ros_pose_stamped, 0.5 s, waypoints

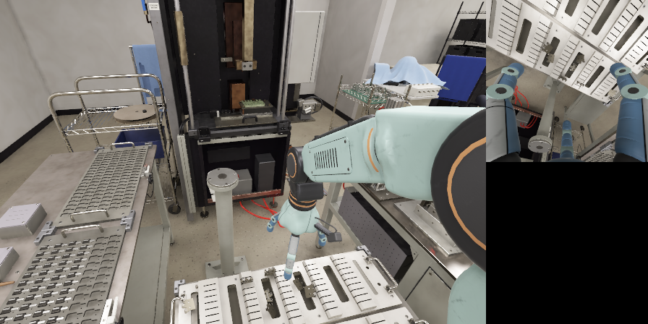R 414 -8 1044, 0 1 -100, 0 100 1, 142, tips 0 -80 147, 69 40 147, -69 40 147. Base. Camera 60 193 1550, 82 -16 -54, -19 -98 0
pose: {position: {x: 0.4144, y: -0.0076, z: 1.0440}, orientation: {x: 0.000, y: -1.000, z: -0.006, w: 0.002}}
gripper: {position: 0.1421}
thumb: {thumb_x: 0.0000, thumb_y: -0.0797, thumb_z: 0.1470}
index: {index_x: 0.0690, index_y: 0.0398, index_z: 0.1471}
middle: {middle_x: -0.0690, middle_y: 0.0398, middle_z: 0.1471}
base: {forward: 0.0000, left: 0.0000, turn_left: 0.000}

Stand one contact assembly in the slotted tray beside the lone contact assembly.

pose: {position: {x: 0.4100, y: -0.0005, z: 1.0264}, orientation: {x: 0.003, y: -0.999, z: -0.047, w: 0.010}}
gripper: {position: 0.1053}
thumb: {thumb_x: 0.0000, thumb_y: -0.0641, thumb_z: 0.1469}
index: {index_x: 0.0503, index_y: 0.0292, index_z: 0.1470}
middle: {middle_x: -0.0503, middle_y: 0.0292, middle_z: 0.1470}
base: {forward: -0.0001, left: 0.0000, turn_left: 0.000}
